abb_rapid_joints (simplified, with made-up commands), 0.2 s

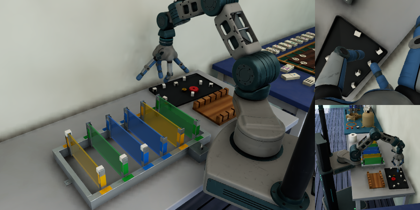R joints 65 -42 38 85 -5 57 15, 549 -311 89, 1 4 -100, 82 -57 -1, 27, tips 0 -23 157, 124 0 138, 0 23 158, -124 0 138. Torso joints 585. Base. Camera 1 741 692, 40 -74 -54, -87 -49 2
MoveAbsJ [65.0,-41.6,38.5,85.2,-4.8,56.5,15.2], v10, fine, tool0;
g_MoveTo 26.8;
Set_thumb [0.0,-22.6,157.1];
Set_index [123.8,0.0,137.9];
Set_middle [0.0,23.2,157.8];
Set_ring [-123.9,0.0,138.3];
Set_torso [584.7];
Set_base [0.0,0.0,0.0];

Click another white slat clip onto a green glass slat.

MoveAbsJ [62.8,-34.9,45.0,78.0,-6.2,56.4,20.5], v300, fine, tool0;
g_MoveTo 26.7;
Set_thumb [0.0,-22.5,157.1];
Set_index [123.3,0.0,138.5];
Set_middle [0.0,23.2,157.2];
Set_ring [-123.8,0.0,138.7];
Set_base [0.3,0.0,0.0];
